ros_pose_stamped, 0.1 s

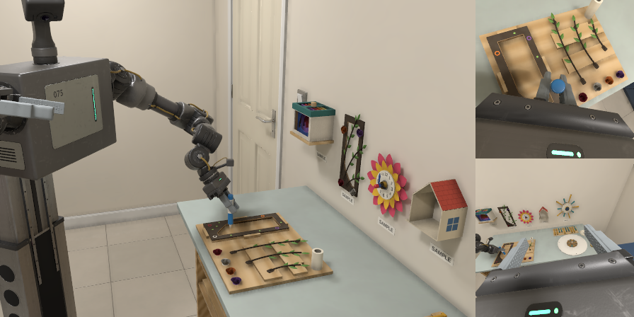R 421 -405 605, 84 51 -19, 54 -83 15, 110. L 494 286 126, 63 3 -78, 4 -100 0, 17. Base. Camera 951 -980 770, -31 89 -33, 94 33 0
right_pose: {position: {x: 0.4206, y: -0.4047, z: 0.6046}, orientation: {x: -0.723, y: -0.266, z: -0.625, w: 0.126}}
right_gripper: {position: 0.1100}
left_pose: {position: {x: 0.4936, y: 0.2864, z: 0.1260}, orientation: {x: -0.943, y: -0.021, z: -0.332, w: 0.006}}
left_gripper: {position: 0.0170}
base: {forward: 0.0000, left: 0.0000, turn_left: 0.000}

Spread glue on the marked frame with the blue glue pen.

right_pose: {position: {x: 0.4203, y: -0.4044, z: 0.6048}, orientation: {x: -0.723, y: -0.266, z: -0.625, w: 0.125}}
left_pose: {position: {x: 0.4968, y: 0.2827, z: 0.1117}, orientation: {x: -0.943, y: -0.021, z: -0.331, w: 0.006}}
left_gripper: {position: 0.0111}
